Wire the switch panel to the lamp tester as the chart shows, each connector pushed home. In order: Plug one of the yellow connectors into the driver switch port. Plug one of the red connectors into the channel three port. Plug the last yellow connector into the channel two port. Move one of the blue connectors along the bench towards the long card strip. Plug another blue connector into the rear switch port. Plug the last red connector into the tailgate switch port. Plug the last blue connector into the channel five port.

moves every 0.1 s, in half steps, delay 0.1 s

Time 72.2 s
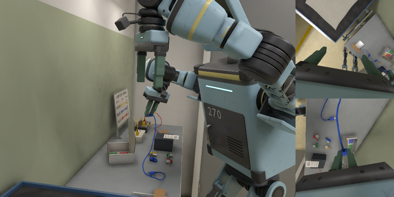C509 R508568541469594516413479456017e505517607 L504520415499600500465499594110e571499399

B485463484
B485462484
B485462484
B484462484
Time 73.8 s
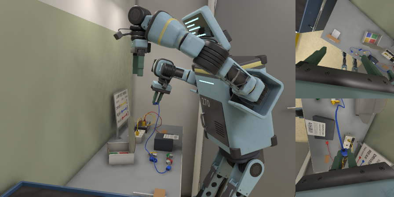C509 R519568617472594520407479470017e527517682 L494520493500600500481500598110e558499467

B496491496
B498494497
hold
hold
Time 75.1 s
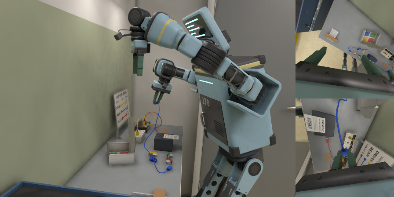C509 R518570623472595518406478473017e533520693 L494520497499600501481499598110e558499470

R452532553451508499500
R454536558441512496500
R456540562436514493500
R461546561434512491500
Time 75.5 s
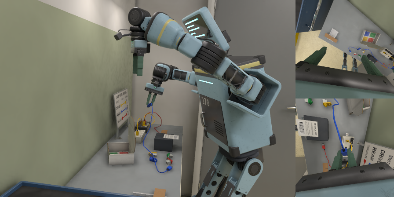C509 R508577636475595483404473490017e560531715 L494520497499600500482499598110e558499470

R468552562434512489500
R475556558439512485500
R481558552442510482500
R484562547447508483500
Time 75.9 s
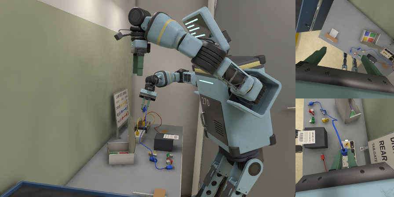C509 R502589649481580443402484509017e577534721 L494520497499600500482499598110e558499470

R487568544454506483500
R487570535462502485500
R488566523479500492500
R489556514494500498500
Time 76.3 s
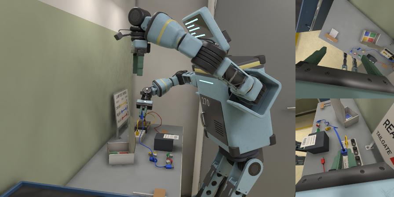C509 R499604658487559420401499515017e571537720 L494520497499600500482499598110e558499470

R492536505
R497518501500500500500
R501508498
R500504500
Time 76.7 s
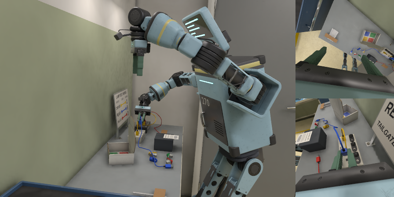C509 R497611659488558420401500515017e568539718 L494520497499600500482499598110e558499470

hold
R500500500
hold
hold
R518500495
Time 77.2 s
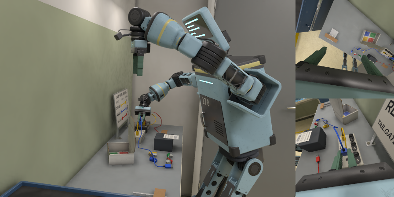C509 R497611659488558420401500515017e568539718 L494520497499600500482499598110e558499470

R534500491
R539502487
R537504483
R529508476
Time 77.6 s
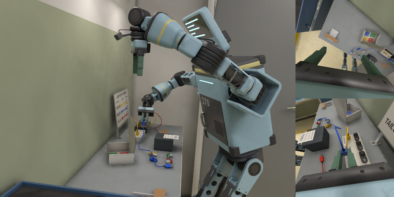C509 R505611656488558420401500515017e573537720 L494520497499600500482499598110e558499470

R518512471
R503514469
R489514469
R473512476
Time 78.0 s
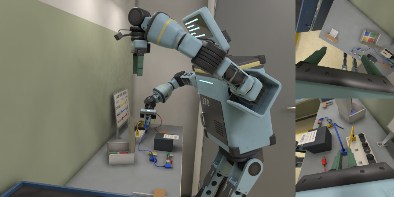C509 R506614649488558420401500515017e570538719 L494520497499600500482499598110e558499470

R463508484e465508487
R462504493e464502486
R463502498
R474500500
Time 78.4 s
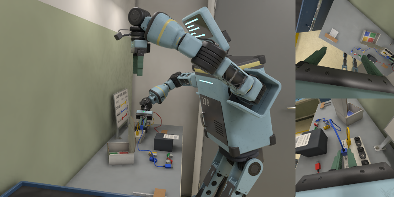C509 R498616647488558419401500515017e563540716 L494520497500600500482499598110e558500470

R486500500
R492500502
hold
R497500501
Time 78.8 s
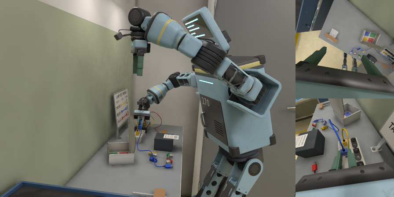C509 R496615647488558419401500515017e561540716 L494520497499600500482499598110e558499470

hold
hold
hold
R500504500
R500510500
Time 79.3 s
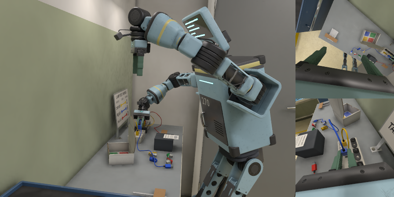C509 R496616647488558419401500515017e561540716 L494520497499600500482499598110e558499470

R500512500503502499500
R500512500
R501512498500500500500
R500514500
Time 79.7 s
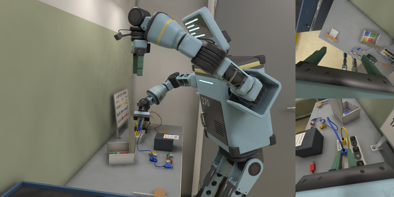C509 R496619647487559420401500516017e560541715 L494520497499600500482499598110e558499470

R500516500
R500518500
R502514501
hold
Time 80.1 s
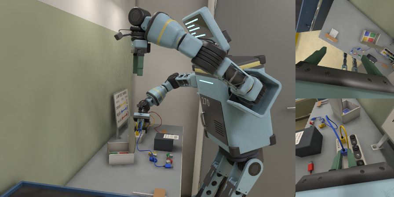C509 R495621647487558420401499516017e559542714 L494520497499600500482499598110e558499470

hold
R503518499503500499500
R503528499506500499500
R503536499
R503544499507500497500
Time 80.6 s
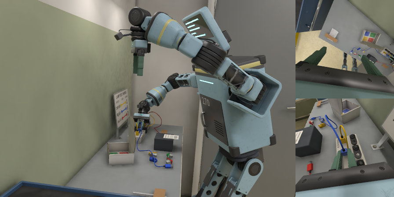C509 R495622647486558420401499516017e558543714 L494520497499600501482499598110e558500470

R503538499
hold
hold
hold
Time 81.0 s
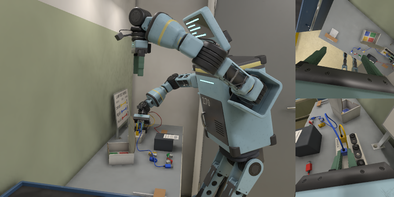C509 R495622647487557419401499516017e558543714 L495520497499600501482499598110e558500470

R503516502507500497500
R503500502504500498500
R502496501
hold
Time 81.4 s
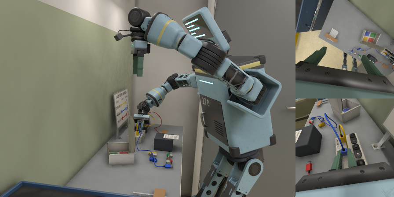C509 R495623647487558420401500516017e559543714 L494520497500600501481499598110e558500470

hold
hold
R503496502500500500511
hold
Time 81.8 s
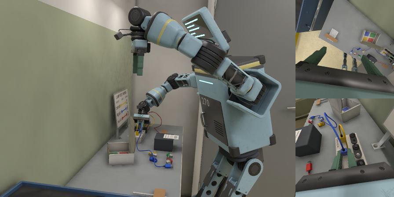C509 R495623647487559420401500516017e559543714 L494520497499600500482499598110e558499470

hold
hold
hold
hold
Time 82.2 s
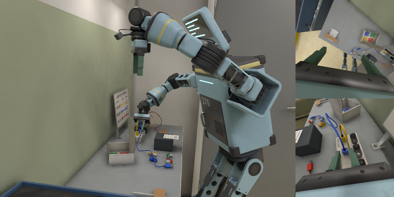C509 R496622647487559420401499516028e559542714 L494520497499600500482499598110e558499470

hold
R500500500
hold
R498502499
R497502501
hold
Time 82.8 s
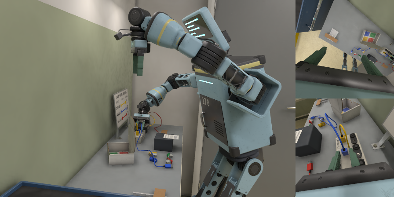C509 R495622647487559420401499516028e559543714 L494520497499600500482499598110e558499470

hold
hold
R505482522
R510460544499502497500
R515440543498512480500
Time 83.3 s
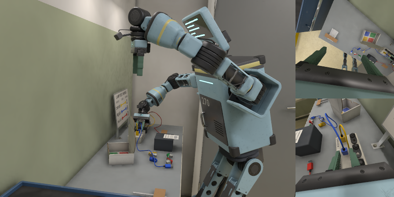C509 R496619651487559420401500516028e563541716 L494520497499600501482499598110e558499470

R521432527496524462500
R520438513496534450500
R519452503496538443500
R518460497497540441500
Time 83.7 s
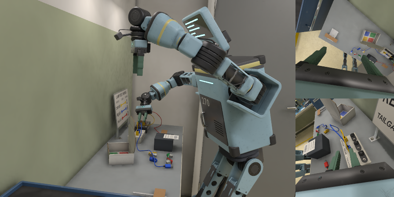C509 R500606656489561421411528535028e572536720 L494520497499600501482499598110e558499470

R520462494499540442500
R526464493499542442500
R529468492499542442500
R534474488499542442500
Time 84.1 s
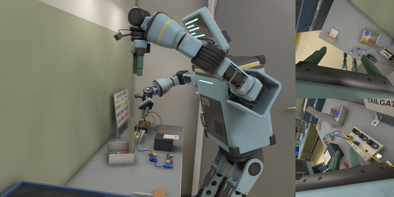C509 R505598655492564424445561557028e578535722 L494520497499600500482499598110e558499470

R538480489499544442500
R541488488500544443500
R544496487502542444500e526500507
R545504486502544444500e526502504
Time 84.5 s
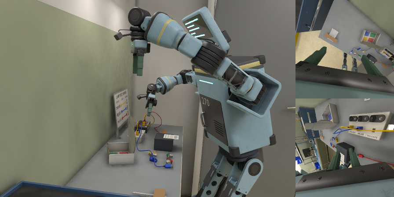C509 R514594652496567426495574567028e584534723 L494520497499600500482499598110e558499470

R543510485502546444500
R541514488502546444500
R540520490502546444500
R537526490504546446500
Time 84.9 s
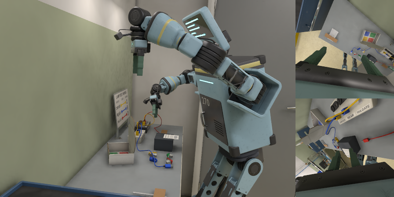C509 R523597650499570428547564561028e588533723 L494520497500600500482499598110e558499470

R535530489505546447500
R530532490507546448500
R527536491507548448500
R523542493506548449500
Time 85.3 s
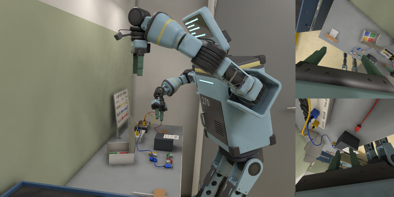C509 R530604647503572431586534539028e588532723 L494520497499600500482499598110e558499470

R522546495507546452500
R519550496506534461500
R517552496504522474500
R508542498502512489500
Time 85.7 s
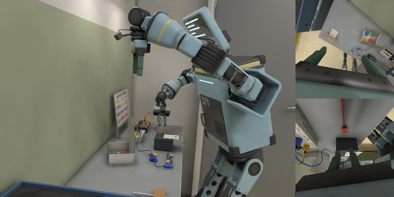C509 R535614646506574433599503512028e583533723 L494520497499600500482499598110e558499470

R503524499501504498500
R500510500
R502506501
hold
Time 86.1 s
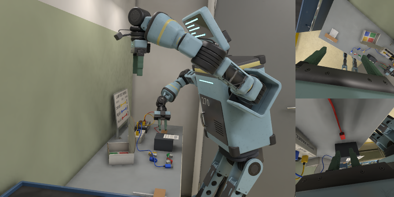C509 R535619646506574433600500509028e582534722 L494520497499600500482499598110e558499470

R500500500
hold
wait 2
R499526494501500498500
R499552490501502498500
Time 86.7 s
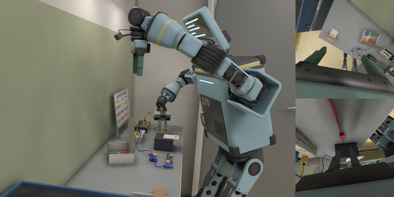C509 R535620646506574433600500509028e580535722 L494520497499600500482499598110e558499470

R501562491501504498500
R500558496
R501544498
R500526500
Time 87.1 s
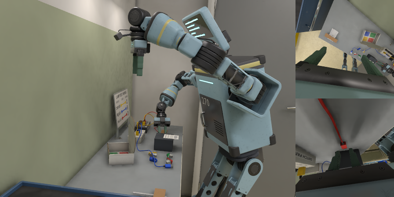C509 R536632644506575434600499507028e573540720 L494520497499600500482499598110e558499470

R500512500
hold
R500502500
hold
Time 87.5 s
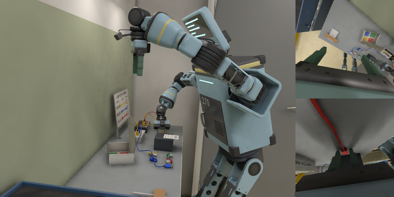C509 R535635644505575434600499507028e572540720 L494520497499600500482499598110e558499470

hold
hold
R500500500500500500472
hold
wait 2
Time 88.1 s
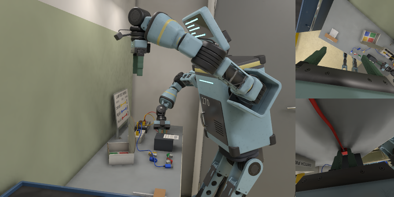C509 R535635644505575434600499507017e572540720 L494520497499600500482499598110e558499470

hold
hold
R500470500
R500438500
R500410500499496502500
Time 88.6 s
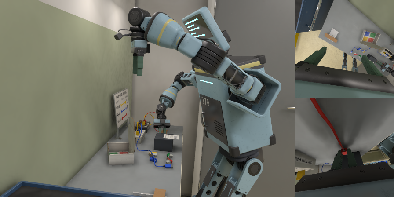C509 R535628644505575434600499507017e576538721 L494520497499600500482499598110e558499470

R497398501496490510500e558472513
R494406501496474526500e556480512
R494422501495458542500
R492432502495452549500
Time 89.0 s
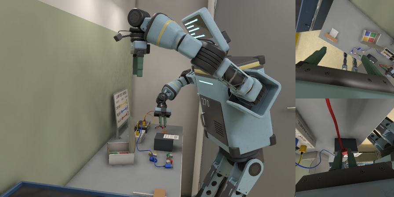C509 R534608645503574433595518525017e587532723 L494519497499600501482499598110e558499470

R495446504495452549500
R487446506494452551500
R485448509494452551500
R479454515497452550500
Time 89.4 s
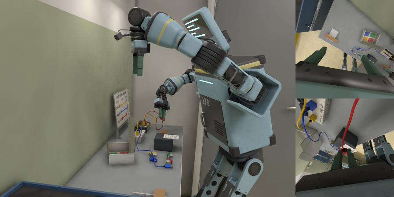C509 R532596646501573431567551554017e593531723 L494520497499600500482499598110e558499470

R473460521498452551500
R465468525498454551500e504512500
R460478529498454551500
R458488533498454551500
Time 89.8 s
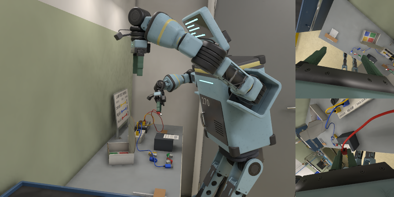C509 R525589652498571430521569569017e594533723 L494520497499600500482499598110e558499470

R457492534499452554500
R455498533500454552500
R455502533502454553500
R458506533502454553500
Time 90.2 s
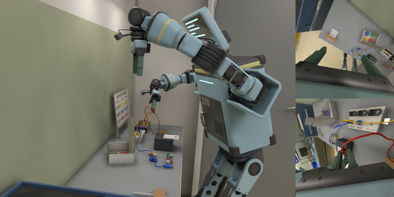C509 R516588659495569428468567567017e590534723 L494520497499600500482499598110e558499470

R458510533502456553500
R458514533502456553500
R461520532503456554500
R464528527503456554500
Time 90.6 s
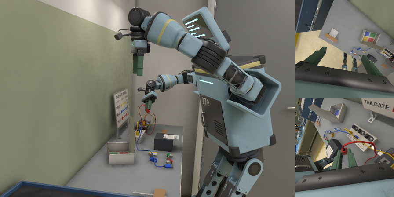C509 R507591666492568427425544549017e584535723 L494520497499600500482499598110e558499470

R468538525505456555500
R472550522505456555500
R478560519504460550500
R486564515505472534500
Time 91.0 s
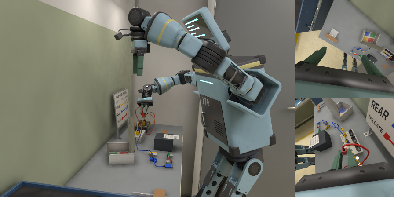C509 R500601671489566425403509522017e577535721 L494520497499600500482499598110e558499470

R490560508504486519500
R496542502502494508500
R499524502
R499510502
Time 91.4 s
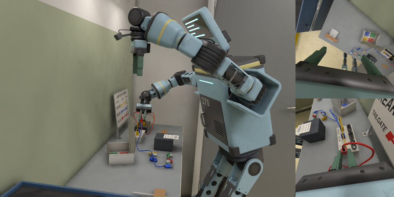C509 R499611672488566425401499515017e572537720 L494520497499600500482499598110e558499470

R502506501
hold
hold
hold
R510502485
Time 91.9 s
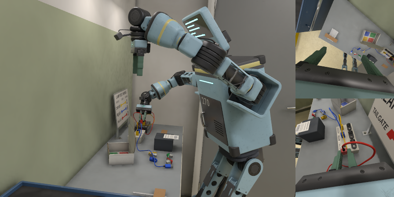C509 R499612672488566426401500515017e572537720 L494520497499600500482499598110e558499470

R518504471
R517512466
R509518463
R501522465
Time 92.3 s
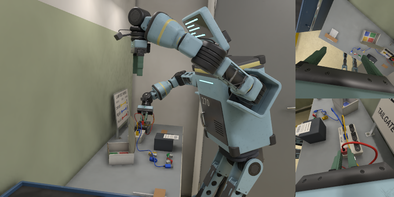C509 R502614666488566426401499515017e572537720 L494520497499600500482499598110e558499470

R492518471
R485512483
R484506492
R485502498
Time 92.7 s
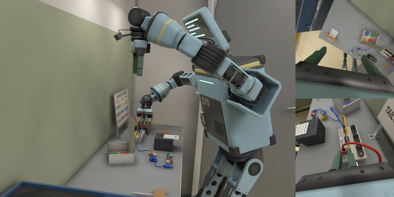C509 R500617661489566426401500515017e568538718 L494520497499600500482499598110e558499470

R488502500e486496496
R493500500
hold
hold
